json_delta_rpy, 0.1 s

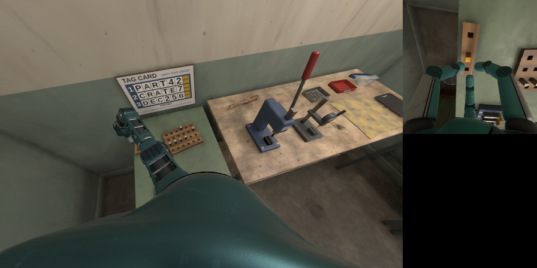R 457 459 96, 3 2 -100, 1 -100 -2, 23, tips 0 -20 152, 17 10 152, -17 10 152. Base. Camera 99 9 787, 53 7 -84, 12 -99 0

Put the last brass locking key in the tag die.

{"arm": {"position": {"x": 2.6, "y": 3.0, "z": -4.4}, "rotation": {"roll": -0.1, "pitch": 0.1, "yaw": -1.9}, "grip": 0.15}}
